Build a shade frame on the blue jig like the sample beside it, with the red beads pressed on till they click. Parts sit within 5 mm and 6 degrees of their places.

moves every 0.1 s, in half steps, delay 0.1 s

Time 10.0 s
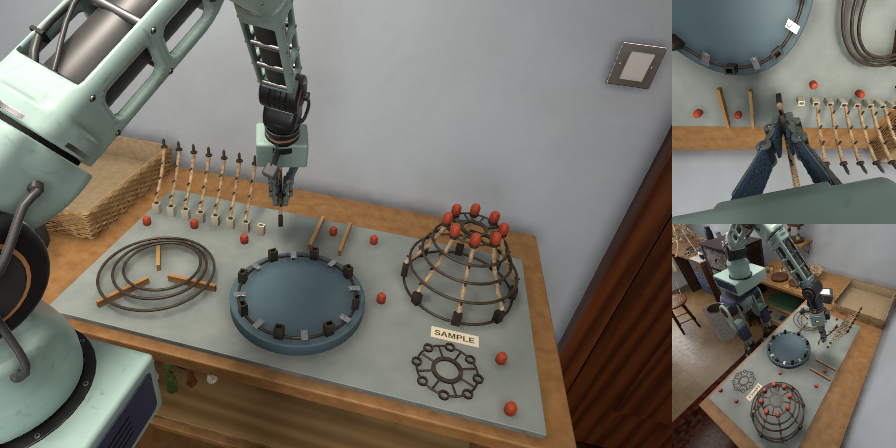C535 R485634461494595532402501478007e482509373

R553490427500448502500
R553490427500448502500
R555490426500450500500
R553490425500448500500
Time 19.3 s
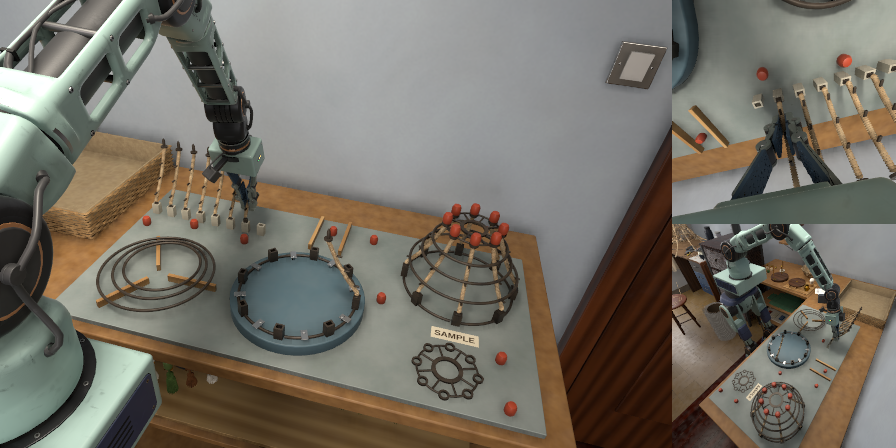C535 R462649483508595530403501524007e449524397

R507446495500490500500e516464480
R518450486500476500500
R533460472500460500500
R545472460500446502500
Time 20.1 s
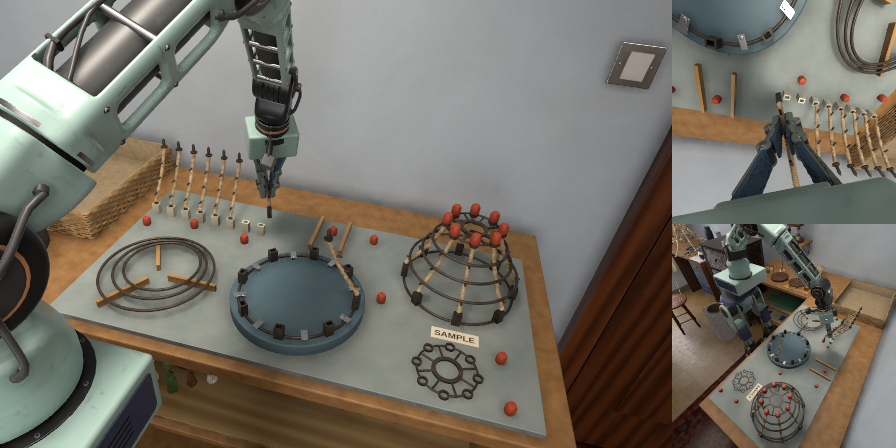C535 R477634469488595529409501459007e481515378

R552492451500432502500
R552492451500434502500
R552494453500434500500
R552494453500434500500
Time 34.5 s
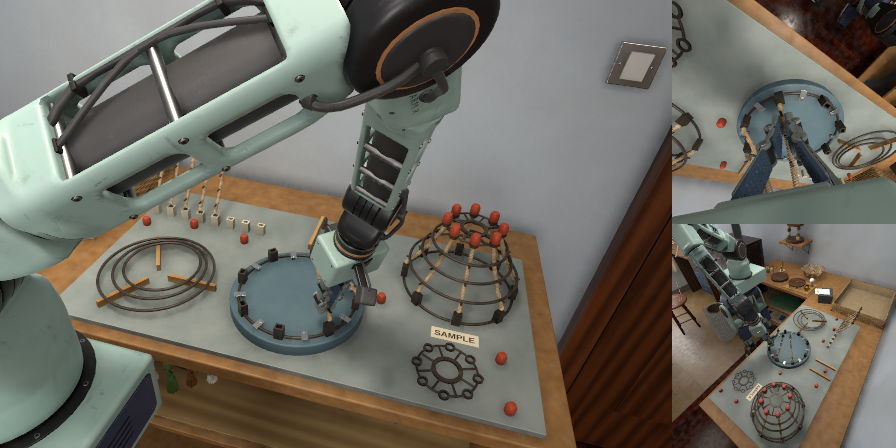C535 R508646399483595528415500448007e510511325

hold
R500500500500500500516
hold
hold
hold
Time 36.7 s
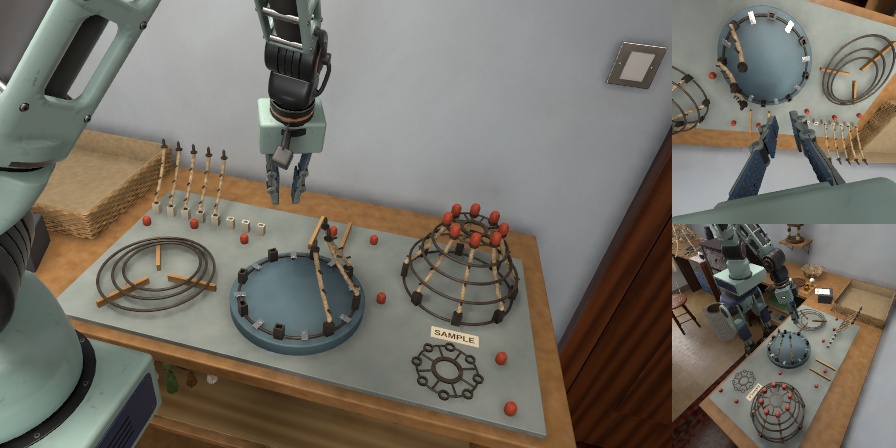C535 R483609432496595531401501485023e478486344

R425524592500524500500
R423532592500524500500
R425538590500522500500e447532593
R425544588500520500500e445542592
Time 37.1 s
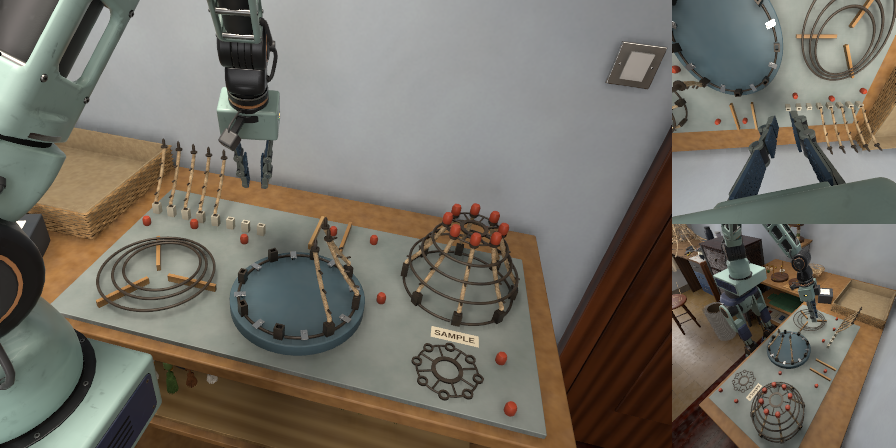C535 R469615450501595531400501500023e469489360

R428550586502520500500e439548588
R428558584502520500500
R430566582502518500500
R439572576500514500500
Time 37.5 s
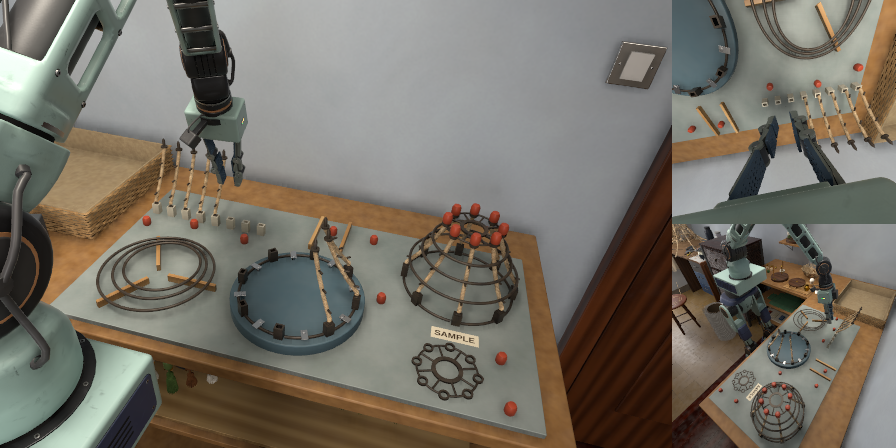C535 R453626469505595530401501516023e456500380

R446578569500512500500
R461580557502510500500
R481574541
R497562525
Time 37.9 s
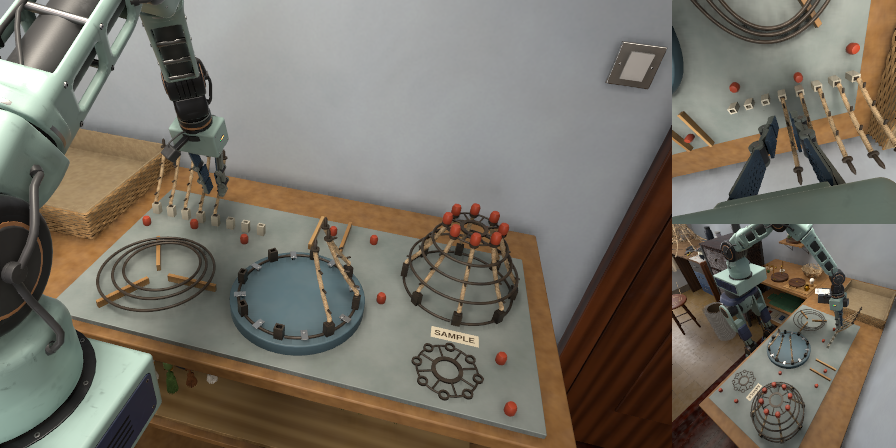C535 R443643483508595529403501524023e445517395

R506544513
R503528508
R501518504
R502508504
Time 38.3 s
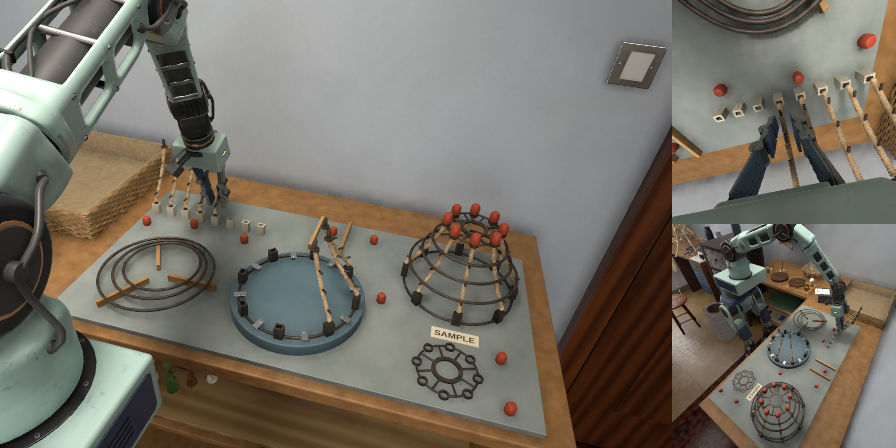C535 R443652486508595530403501524023e444527400

R502504502
hold
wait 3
R502498500500500500477
hold
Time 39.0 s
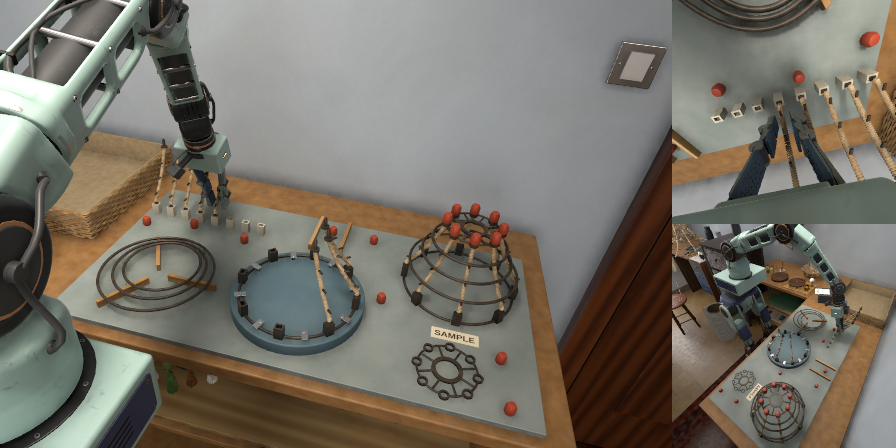C535 R443652486508595530403501524023e444528400

hold
hold
hold
hold
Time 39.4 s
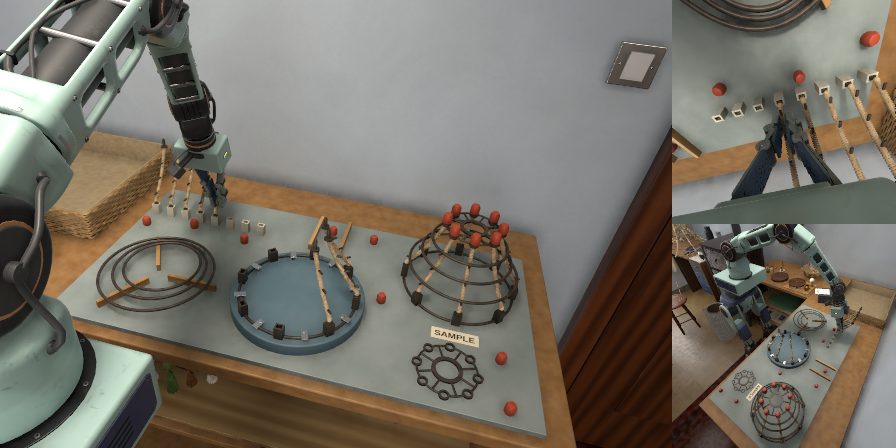C535 R444652486508595530403501524007e444528400

R500498500
R500488500
R500474500
R500458500
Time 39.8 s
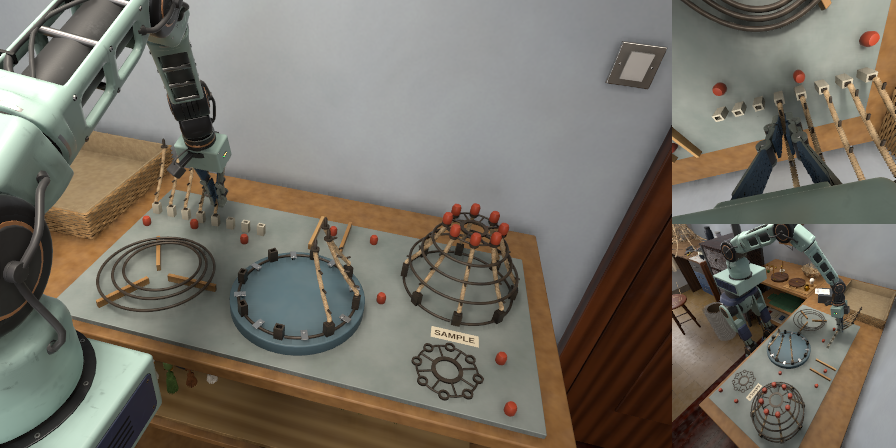C535 R444651486508595530403501524007e444527399

R502448500500502500500
R509450495500514500500
R521458487500530500500
R532468480500548500500e474472489
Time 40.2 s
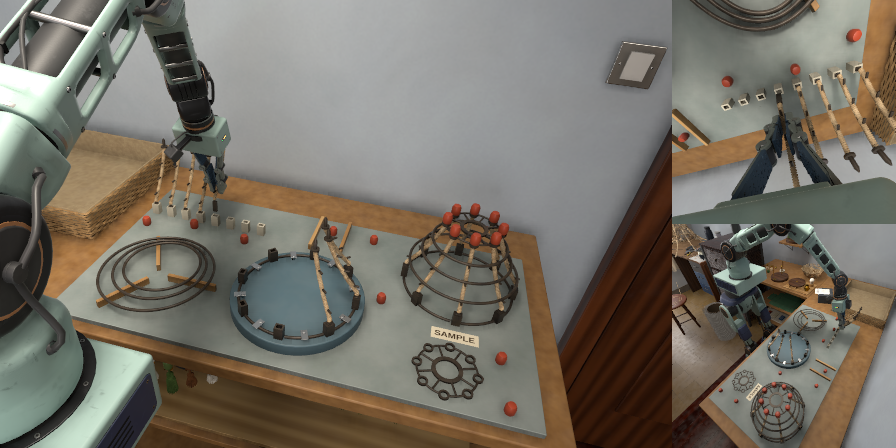C535 R444641486509595530404500528007e444520396

R539474473500560498500e469478492
R545482470500566498500e465486496
R545486470500568498500
R545490470500568500500
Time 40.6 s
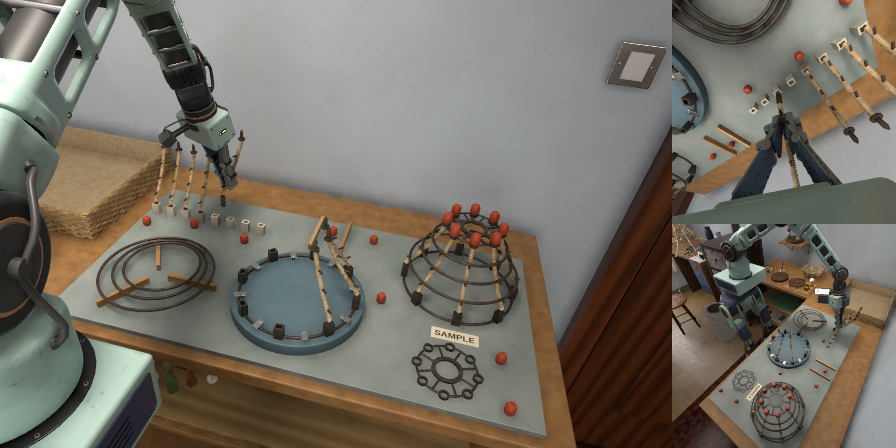C535 R452635480521595524424500565007e438515394

R545490470500568500500
R544492468500568498500
R544494468500568498500
R542494468500568498500
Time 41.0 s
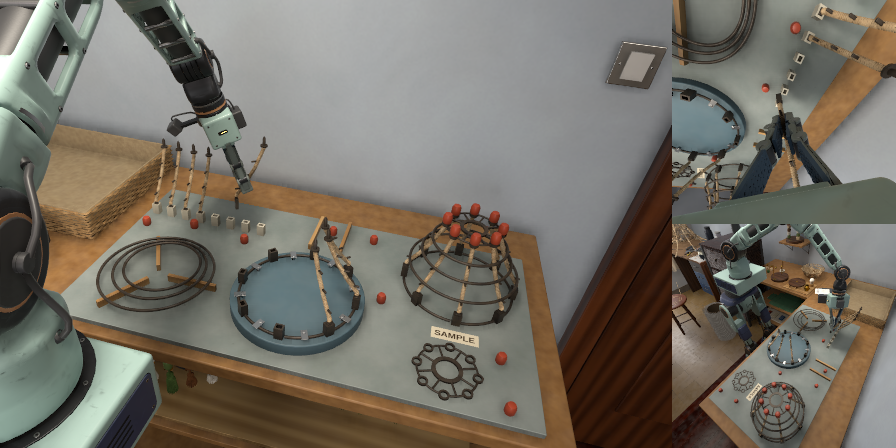C535 R462633474531595511466500594007e433516395

R544494468500568498500
R544494466500568500500
R544494466500568500500
R544496466500568498500
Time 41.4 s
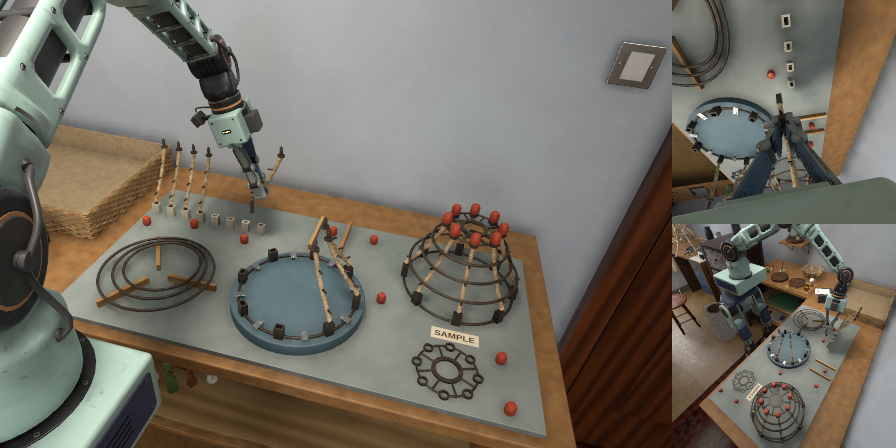C535 R471631467532594495518500598007e433520397

R542494468498568498500
R542494468498568500500
R544494468500568500500
R542496468500568500500
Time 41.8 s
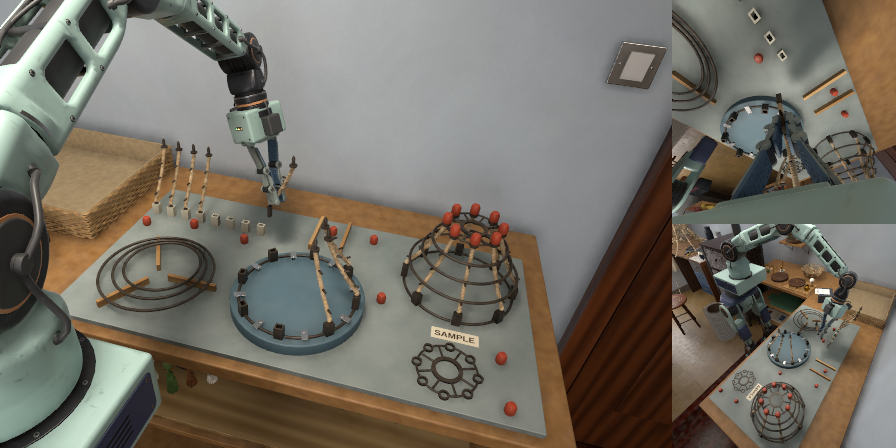C535 R482630458524594477569500572007e440527400

R542494468500568498500
R542496468500566498500
R542496466500568500500
R542496466500568500500
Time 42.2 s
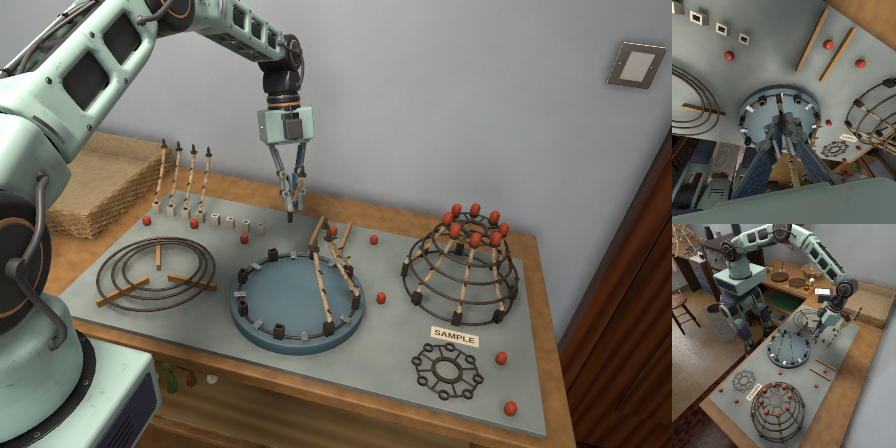C535 R490629452513594469594499535007e447530400

R541498471498564500500
R531504476498552500500
R526510481500542500500
R515516488500524500500
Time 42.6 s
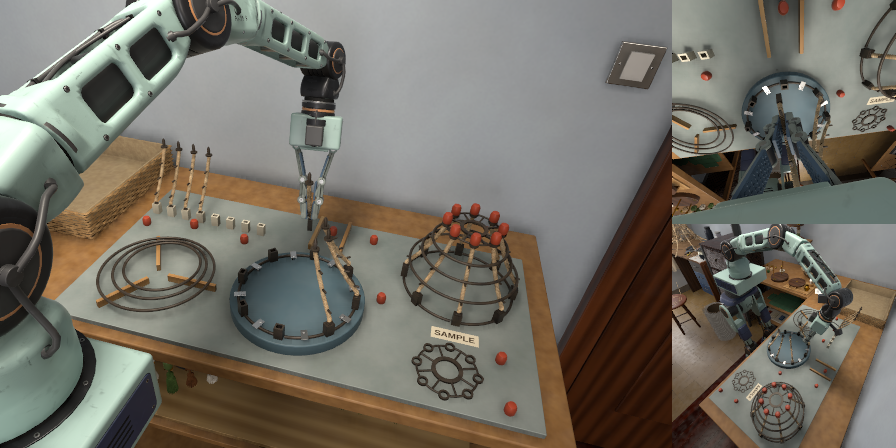C535 R498629446497594466599499488007e458534399

R505520495500508500500
R500518500
R500512500
hold
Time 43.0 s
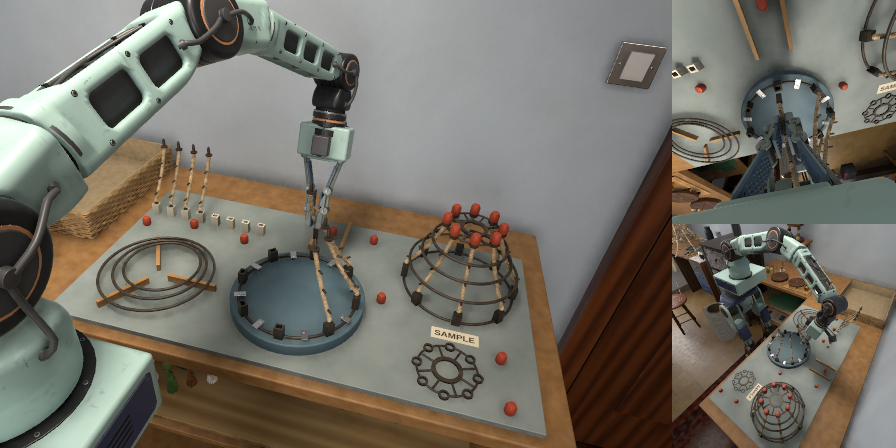C535 R500632444493594466597499477007e460536399

hold
hold
hold
R500504502
R500510502502502500500
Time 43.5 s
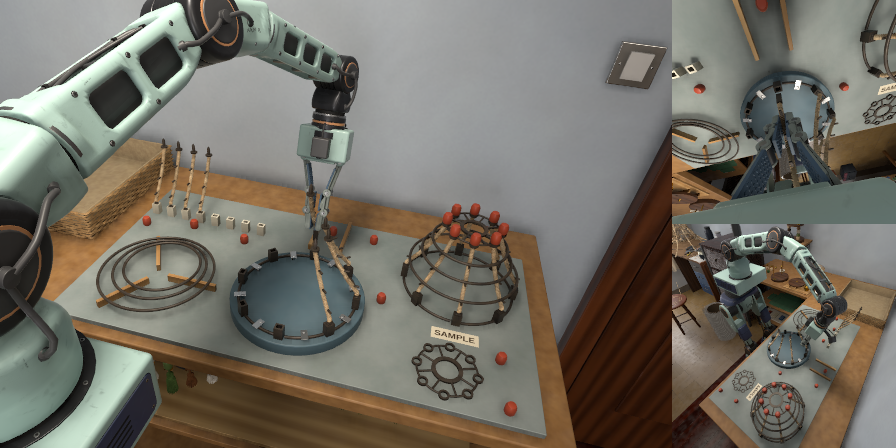C535 R500633444493594467597499477007e460537399

R500512500
R500510500
R500512500
R500512500
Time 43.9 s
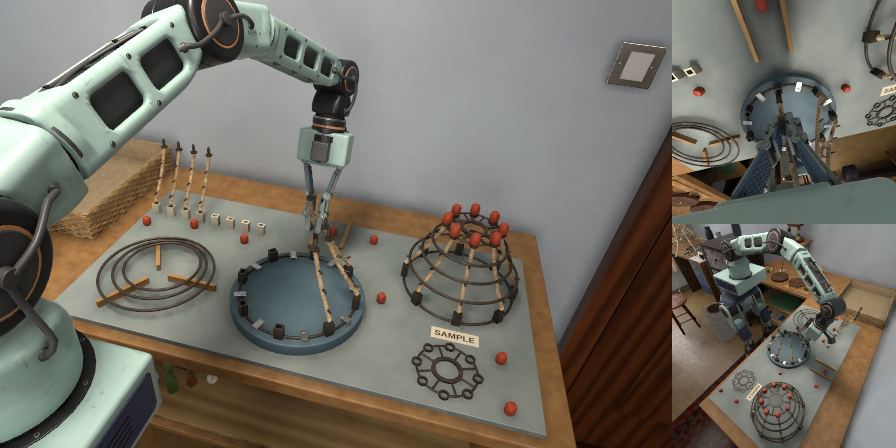C535 R500636445493594467597499476007e461538399

R500510500
R500510500
R500512500
R500512500
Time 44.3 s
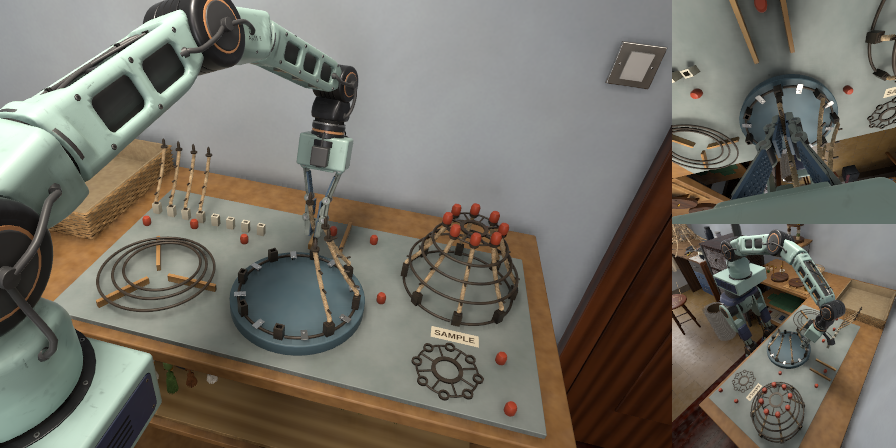C535 R500638445493594467597499476007e461539400

R500512500
R500510500
R500512502
R500512502
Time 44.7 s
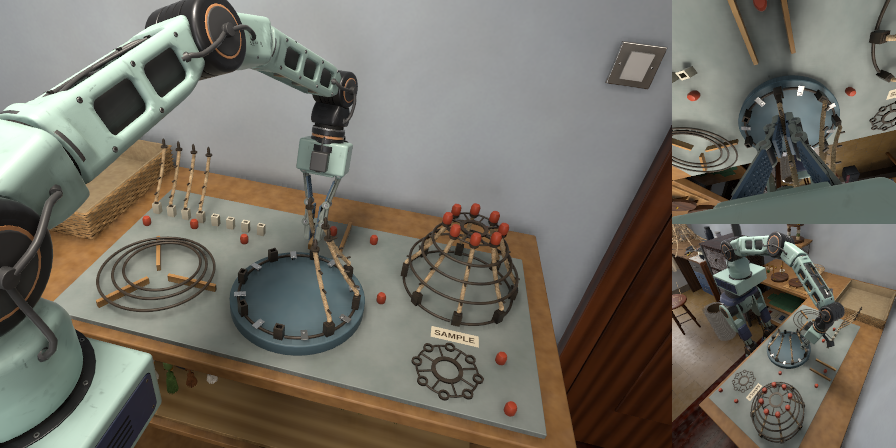C535 R500640444493594467597499476007e461541400

R500512502
R500510502
R500510502
R500512502
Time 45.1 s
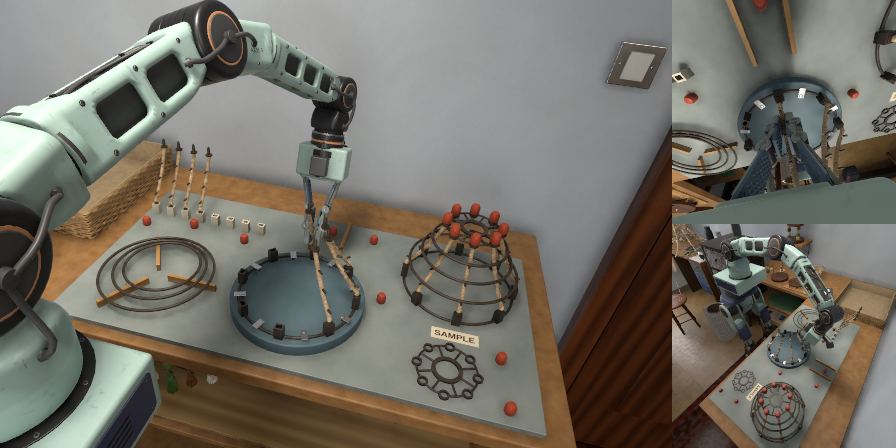C535 R500643444493594467597499476007e461543400

R502512502
R502508502
hold
R500500502
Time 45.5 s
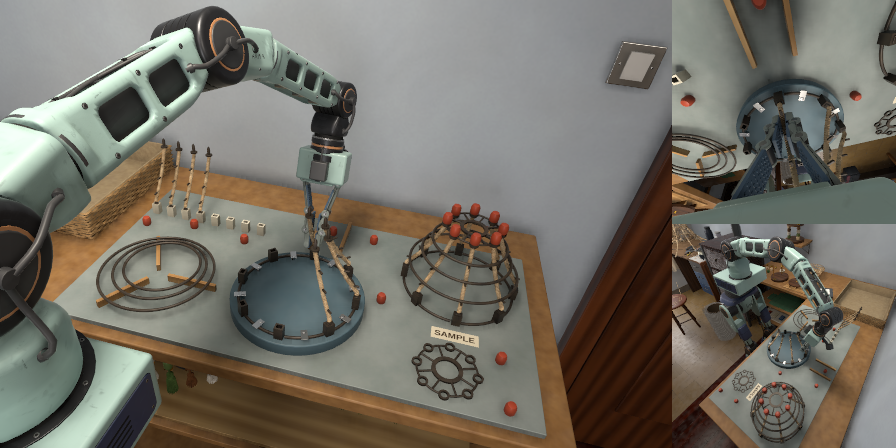C535 R501645444493594467597499476007e462544400

hold
R500500502502500500516
hold
hold
hold
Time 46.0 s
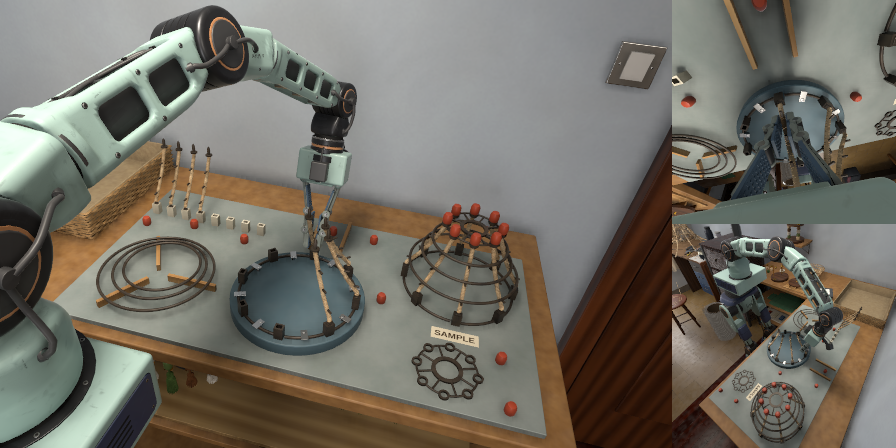C535 R501645445493594468597500476015e462544400

hold
R500492502
R501482506
R503464512500498500500
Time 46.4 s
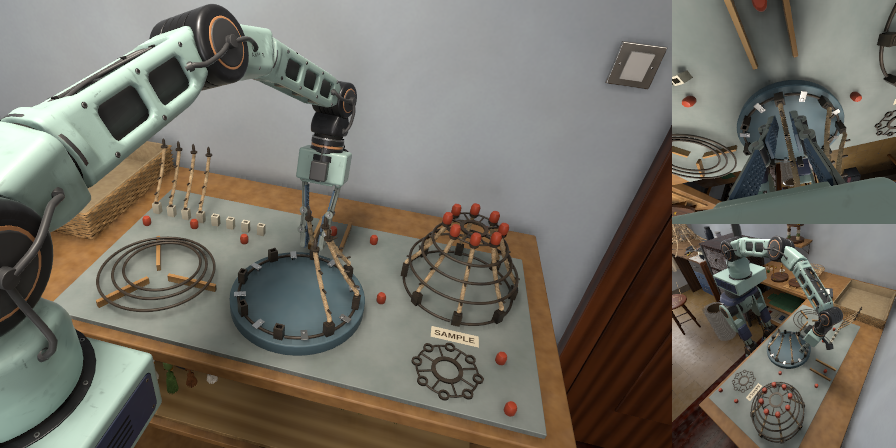C535 R501644445493594468597500476023e462543400

R502446518500496500500
R495438525500486500500
R482440531500472500500
R468452532498456500500
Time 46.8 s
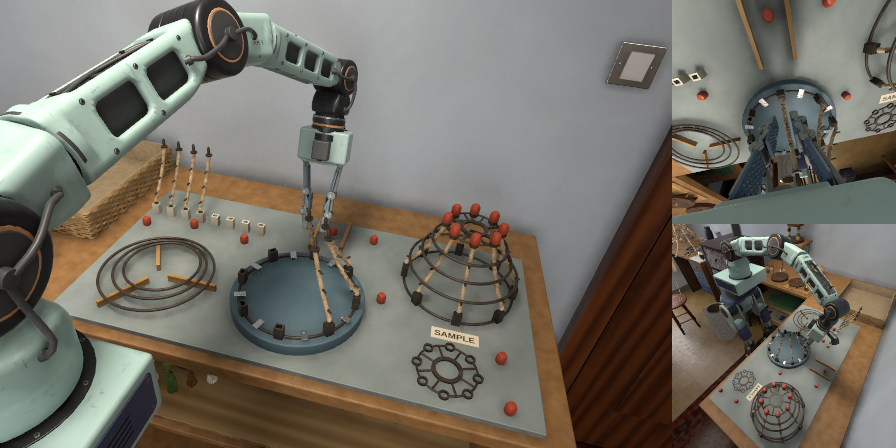C535 R501634449494595468598500482023e461541400

R456464532500442500500
R451478528500434500500
R449488527500434498500
R447496527500432500500e445462497
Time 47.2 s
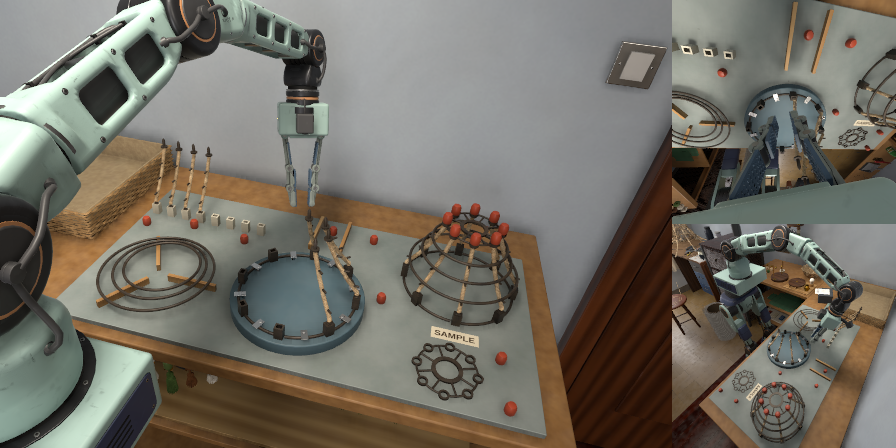C535 R491626456510594469596500528023e448534401

R449498525500434500500e453462494
R448500523500432500500
R448504523500434500500
R448506523500434500500
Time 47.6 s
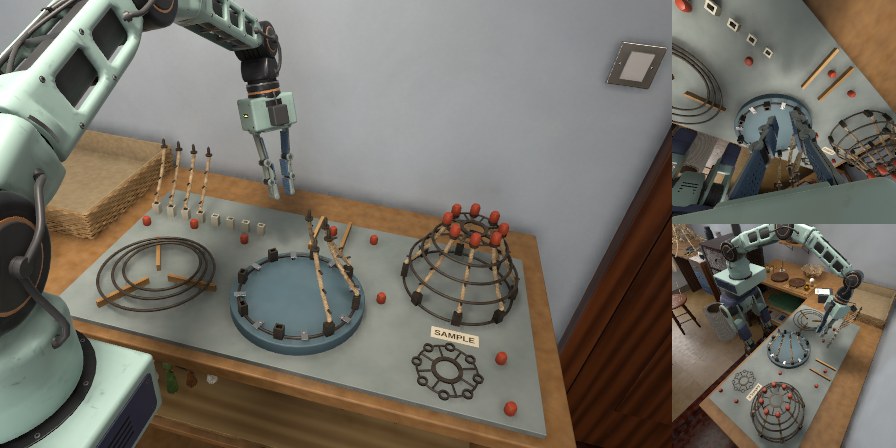C535 R481625461523594476574500567023e440527400

R448508523500432500500
R446508523500432502500
R449510525500434502500
R449512525500432500500
